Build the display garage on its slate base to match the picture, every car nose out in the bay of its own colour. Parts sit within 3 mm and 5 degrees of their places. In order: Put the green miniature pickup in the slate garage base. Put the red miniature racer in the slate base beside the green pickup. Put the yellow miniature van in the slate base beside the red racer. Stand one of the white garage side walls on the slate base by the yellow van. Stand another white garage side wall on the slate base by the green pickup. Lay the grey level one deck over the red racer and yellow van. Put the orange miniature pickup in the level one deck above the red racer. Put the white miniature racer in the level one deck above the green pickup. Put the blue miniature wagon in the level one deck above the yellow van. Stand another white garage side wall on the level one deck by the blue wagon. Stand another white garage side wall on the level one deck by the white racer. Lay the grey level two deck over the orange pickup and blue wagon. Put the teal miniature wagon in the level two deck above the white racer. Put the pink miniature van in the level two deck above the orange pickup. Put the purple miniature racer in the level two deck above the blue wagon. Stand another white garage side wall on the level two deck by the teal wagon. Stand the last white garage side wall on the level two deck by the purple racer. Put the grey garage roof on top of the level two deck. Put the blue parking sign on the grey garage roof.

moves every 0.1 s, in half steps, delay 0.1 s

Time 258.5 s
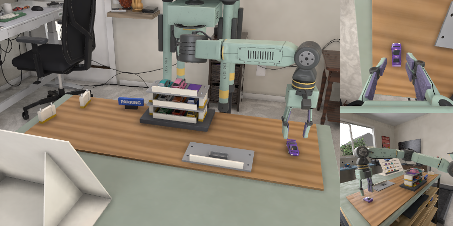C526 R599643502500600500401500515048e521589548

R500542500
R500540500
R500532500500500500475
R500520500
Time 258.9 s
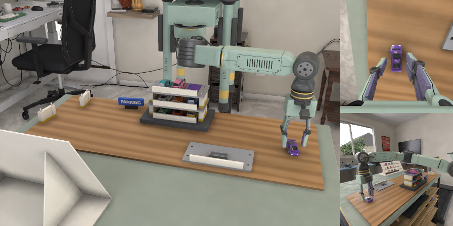C526 R599650502500600500401500514048e520592547

R500512500
hold
hold
hold
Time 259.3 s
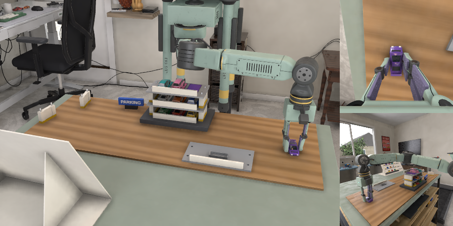C526 R599653502500600500401500514031e520594547

R500484500
R498468501500496500500
R491456509500488500490
R479456516500476500500
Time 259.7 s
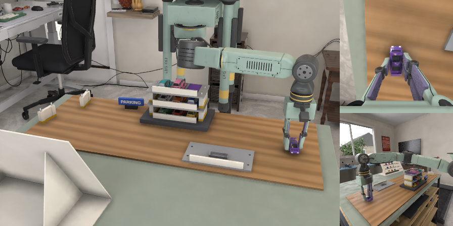C526 R598650502500600500401500513030e520592547

R463454525500460500500
R451454533500446500500
R441454544503432501500
R430452550503420501500e423490519
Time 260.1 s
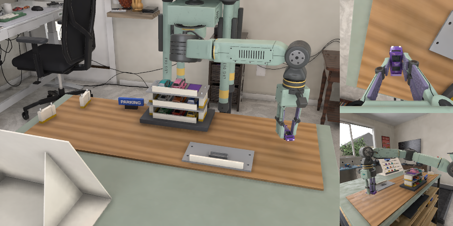C526 R590640508500600499402500481030e508587550

R425454553503416501500e419498520
R423456554501416502500
R423456554501414502500
R425456553503414501500
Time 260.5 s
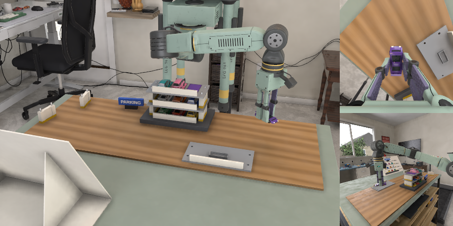C526 R575630519500600499430499429030e491586555

R427458552503416501500
R425460553503416501500e433486542
R425464553503416501500e435484546
R423464554501414502500e433476556
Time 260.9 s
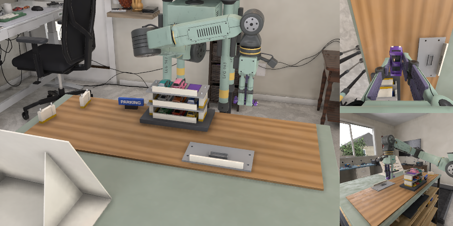C526 R562623528501600499474499403030e480585561

R427468552501416502500e438490552
R428472554503416501500e440490557
R426478555503414501500e438496562
R425482553503416501500e440492568
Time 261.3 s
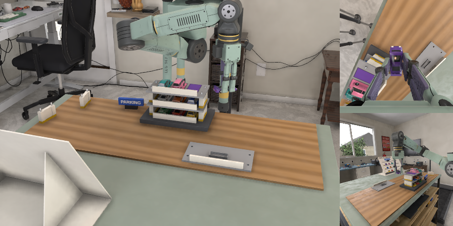C526 R544615541501600499542499409030e463582576

R427490552503418501500e443494573
R430496549503420501500e445492579
R438504543501430502500e454502569
R450510535501442502500e463502560
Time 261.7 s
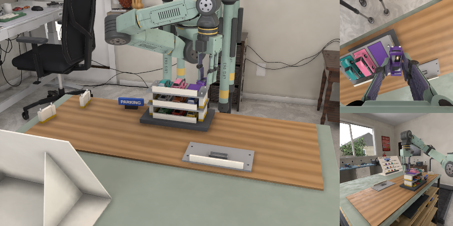C526 R529613551500600499585499447030e451581591

R467516523503460501500e475500546
R480514513502476499500e485498531
R490508507502488499500e493500514
R497502503500496500500
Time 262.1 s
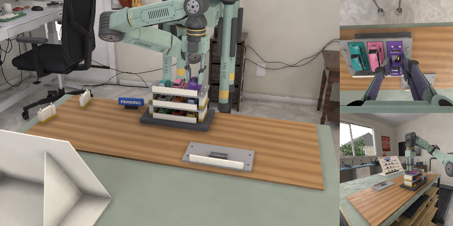C526 R523616555500600500595500469030e448582598

hold
hold
hold
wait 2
R499508498
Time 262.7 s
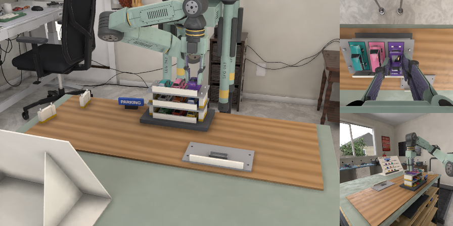C526 R523616556500600500596500471030e448582598

R499518498
R497524499
R498524501
R500518500
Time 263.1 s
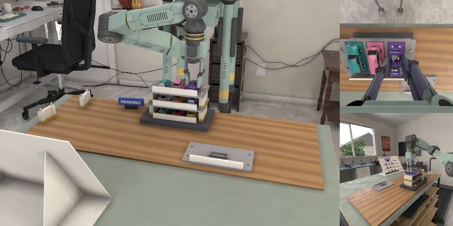C526 R523621556500600500596500471030e447584598

R500510500
R500504500
R500502500500500500510
hold
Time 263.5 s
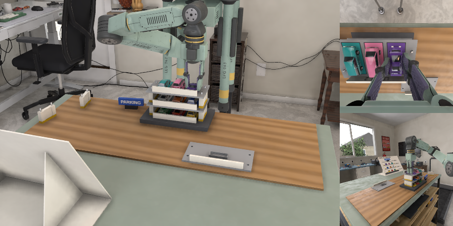C526 R523622556500600500596500471031e446585598

hold
hold
hold
hold
R500486500
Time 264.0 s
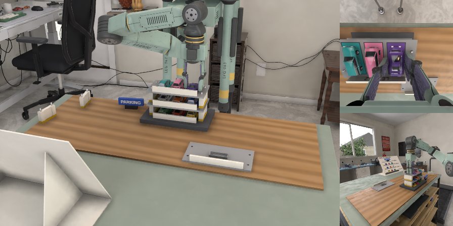C526 R523622556500600500596500471040e446585598

R500472500
R500462500
R498458501500502500492
R489464500500508500500
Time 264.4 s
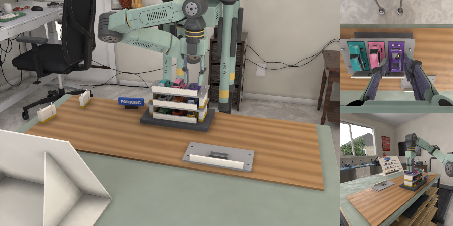C526 R522615556500600500596500471039e448582598

R476476500500518500500
R452488501500534500500
R431496502500548500500e477494567
R408502505500564500500e473496588
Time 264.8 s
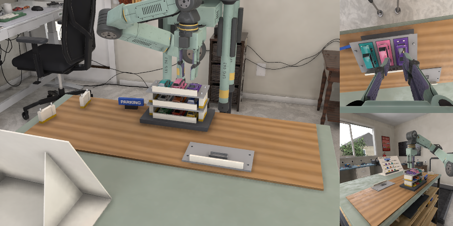C526 R514612556500600500587499450032e445580607

R392506504501576502500e475498596
R380510505501586502500e479500601
R377514504500588500500e486500598
R375516505500588500500e494498590
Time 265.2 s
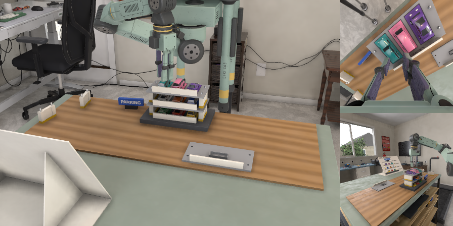C526 R490614557501600500545500410032e440580627

R375518505501588502500
R375522505501588502500
R375526505499588503500
R375528505499588503500
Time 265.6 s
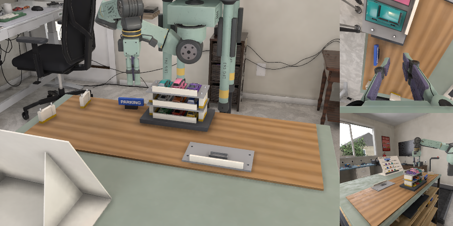C526 R464618558501600500483500402032e440580642

R377528504501586502500
R375530505501588502500
R377530504499588503500
R377530504499588503500
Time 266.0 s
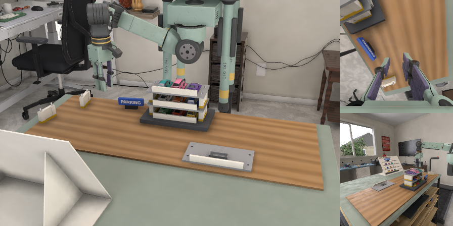C526 R442624559501600501434501425032e441580646

R374530503499588503500
R374528503499588503500
R378526501499586503500
R381524502499584503500
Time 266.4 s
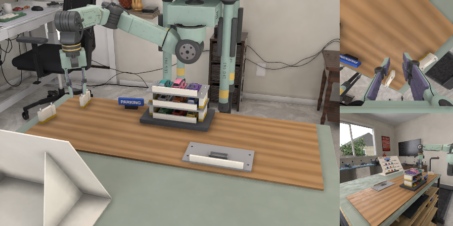C526 R413630560501600500401501486032e440581645

R385524503499582503500
R400522501499572503500
R423516499501556502500
R451510498501536502500
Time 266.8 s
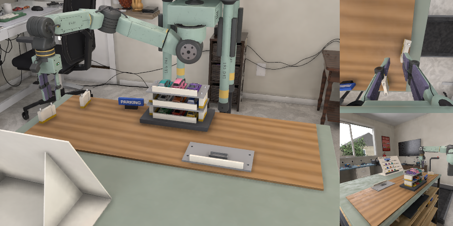C526 R394634561501600500406501533032e439584639

R470506496499522503500
R485502496499510503500
R495500498
hold
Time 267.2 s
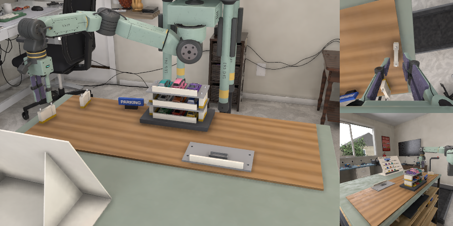C526 R388635561500600500411500546032e438585635

hold
hold
R501512497
R501524497
R501538497
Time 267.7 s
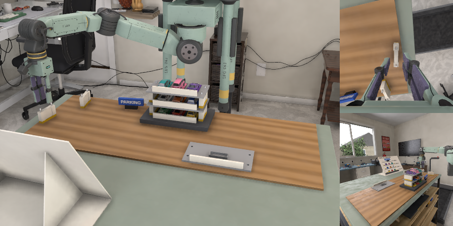C526 R388637560500600500411500546032e438586635

R501542497
R500540500
R500532500500500500476
R500520500
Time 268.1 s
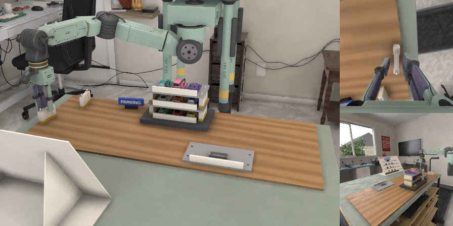C526 R388645560500600500411500546032e437589636

R500510500
hold
R500500500
hold
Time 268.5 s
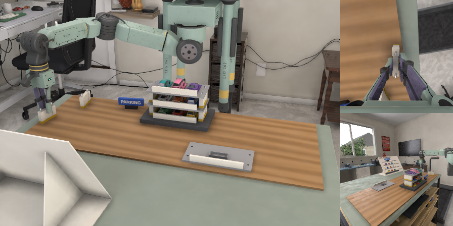C526 R388647560500600500411500546013e437590636

hold
R502486499
R504470500
R520458500
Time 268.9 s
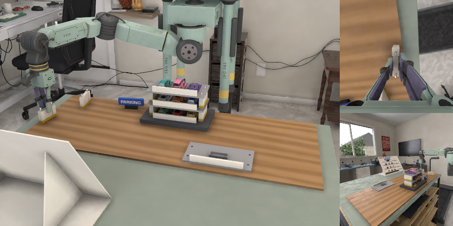C526 R388644560500600500411500546013e437589636

R540454502500498500500
R570452504500496500500
R595452506500494500500
R619450507502494499500e517470547
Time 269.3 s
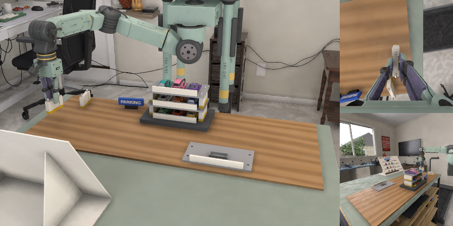C526 R398636561499600500410500544013e439584640

R632450507501494497500e515478544
R637452507501492497500e506498534
R637452507501492497500e504500524
R636454506501492497500e506490515
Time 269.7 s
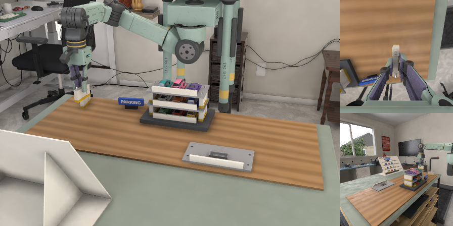C526 R429624562499600500408499539013e442579651

R637458507500494496500e501498502
R637460507501494497500e499498494
R636464506501492497500e499496483
R640468506501492497500e501486473
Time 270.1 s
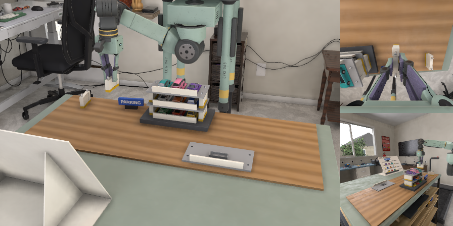C526 R453617564499600500406499535013e442578651

R636474506501492497500e498490466
R619480507501494497500e498490461
R598488505501496497500e497496460
R571494503501496497500e496498467
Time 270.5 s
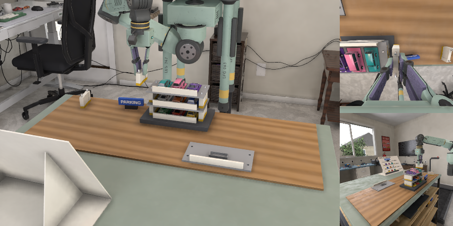C526 R481612565499600500405499531013e443575643

R545500502e492510473
R520502500e492514482
R506502499
hold
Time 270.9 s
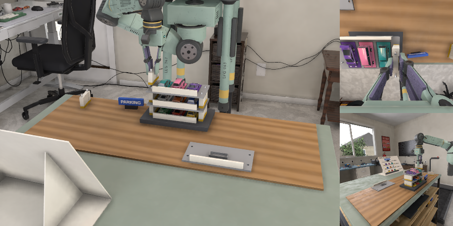C526 R487612566500600500404500529013e442576639

hold
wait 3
R500502500499500498500
R499504498
R499508498500500496500
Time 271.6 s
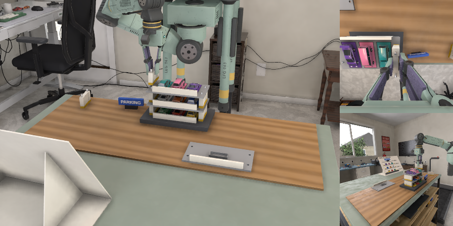C526 R487612566501600500404501529013e442577639

R499510498
R500510500
R500510500
R500508500
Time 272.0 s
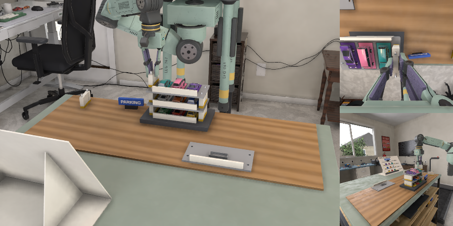C526 R487614565502600500404502529013e441578639

R500508500
R500506500
R500506500
hold
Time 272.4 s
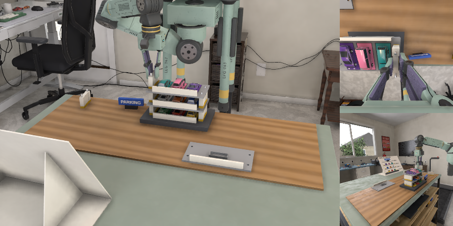C526 R487616565502600500404502529013e440579640

hold
R500502500500500500510
R500502500500500500509
hold
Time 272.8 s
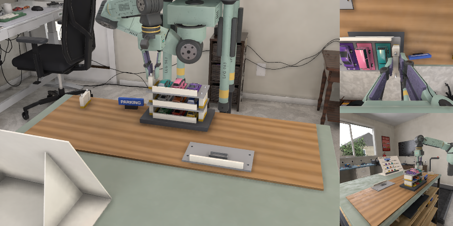C526 R487616565502600500404502529016e440579640

hold
hold
hold
R500480500500500500510
R500460500
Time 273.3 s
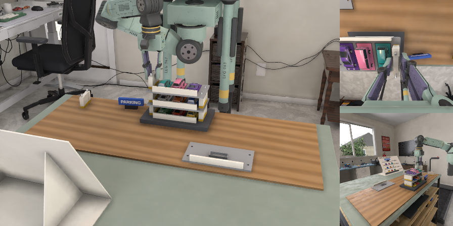C526 R487615565502600500404502529022e441579640

R499450503
R493452503
R472470510500498500500
R449488518
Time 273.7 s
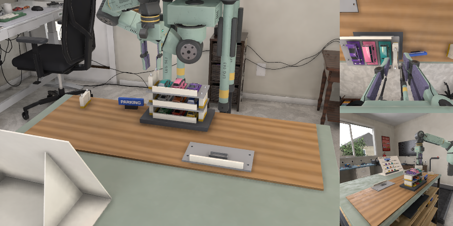C526 R486606566502600500404502529032e442575640

R422512530500496500500e499520562
R399528538501496502500e506518583
R383544547501494502500e513518595
R377554548501494502500e519516592
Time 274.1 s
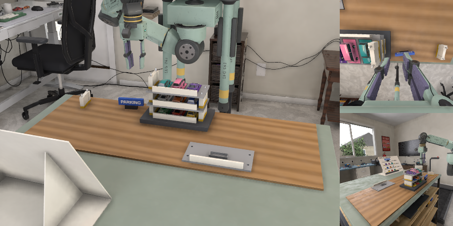C526 R465610574502600500403502526032e443580656

R371564550501494502500e517524584
R371568550501494502500e519522573
R373568549499494503500e518520560
R373566549500496504500e511528545
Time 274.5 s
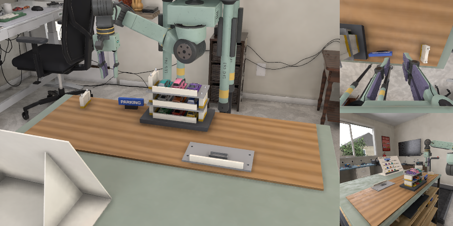C526 R439624584502600500402502522032e446585671

R386558544500496504500
R410548533
R436534524499498503500
R460520513501498502500
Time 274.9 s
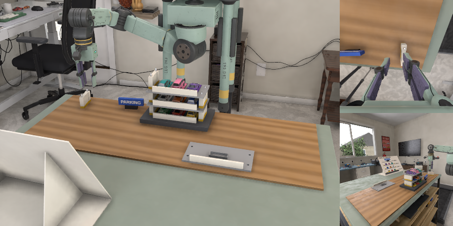C526 R420634591501600500402501520032e446592676

R481508506501498502500
hold
hold
hold
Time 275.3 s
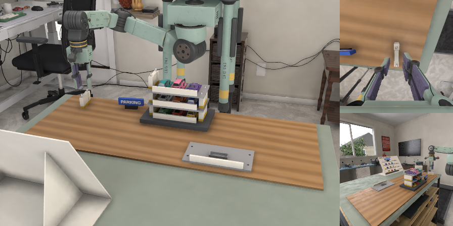C526 R417635592501600500402501519032e446593676

hold
R499512498
R499524498
R499538498
R499542498
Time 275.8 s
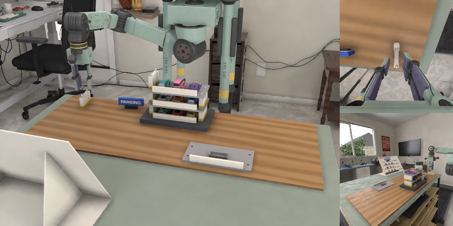C526 R417638592500600500402500519032e446595676

R500538500
R500530500500500500476
R500520500
R500510500
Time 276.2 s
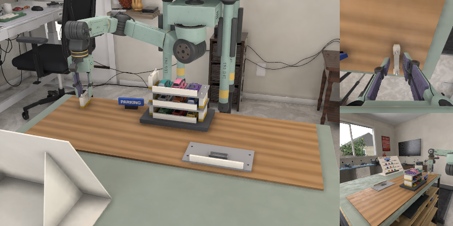C526 R417646592500600500402500519029e445598677

R500504500
hold
hold
R502488499
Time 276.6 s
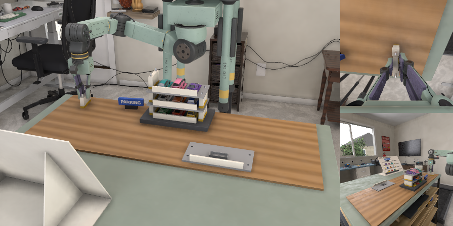C526 R417646592500600500402500519013e445598677

R505472498
R519452494
R536438488
R563426479500502500500
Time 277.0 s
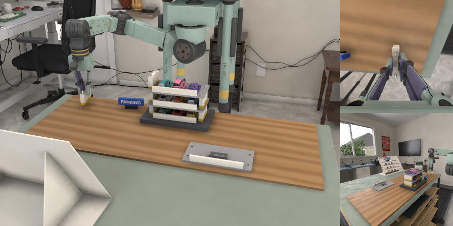C526 R420640591500600500402500519013e446593676

R585422469
R608414461500504500500
R616414460
R623412457501504497500e504440455
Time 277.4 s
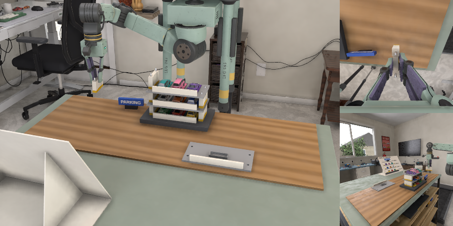C526 R438623585499600500402499521013e448582671

R624414454e490462437
R622422455501502497500e478484420
R623430457499504498500e474492407
R623442457e478492396
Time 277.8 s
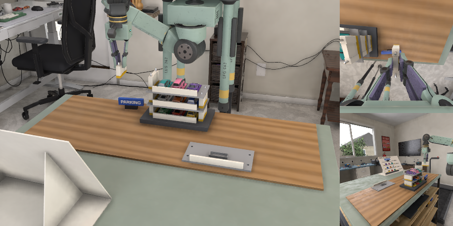C526 R463606576499600500403499523013e445576656

R625452456501504497500e486486388
R625470456e500476391
R622484455499504498500e511470397
R623498457e522462407
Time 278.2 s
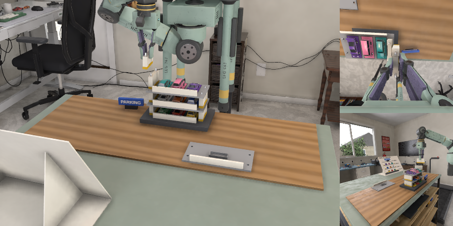C526 R489597567500600501403499525013e444570634

R623508457499504498500e526468401
R625522456e525488384
R620534456499504498500e528506374
R605546460e527520383
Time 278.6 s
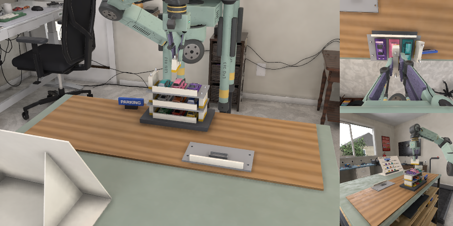C526 R511599559499600501404499527013e449566618

R588552468e525526399
R564550476499502498500e518520433
R539540485e511510465
R518524492e504506485
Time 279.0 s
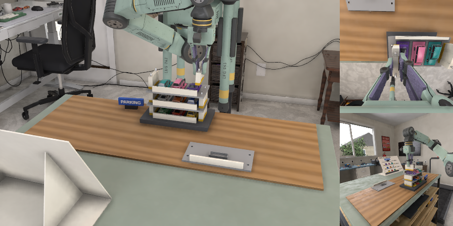C526 R530610553499600501404499529013e455570596

hold
hold
hold
hold
